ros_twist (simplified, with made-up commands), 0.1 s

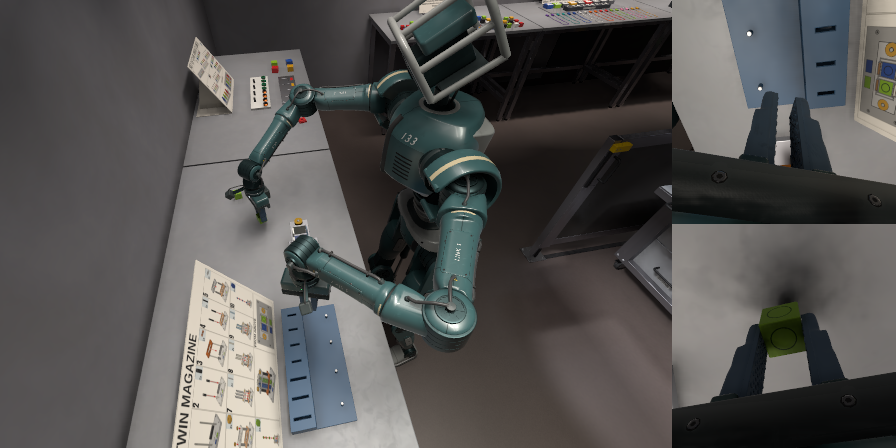R 550 -160 50, 1 0 -100, 40 -92 1, 29. L 422 302 172, 0 2 -100, 94 -34 -1, 12. Base. Camera 423 713 919, -12 -66 -74, -98 19 -1

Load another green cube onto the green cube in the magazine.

right_twist: {linear: {x: -0.023, y: 0.032, z: 0.194}, angular: {x: -0.03, y: 0.02, z: -0.07}}
right_gripper: {position: 0.023}
left_twist: {linear: {x: 0.000, y: 0.000, z: 0.000}, angular: {x: 0.00, y: 0.00, z: 0.00}}
left_gripper: {position: 0.012}
cmd_vel: {linear: {x: 0.000, y: 0.000}, angular: {z: 0.00}}
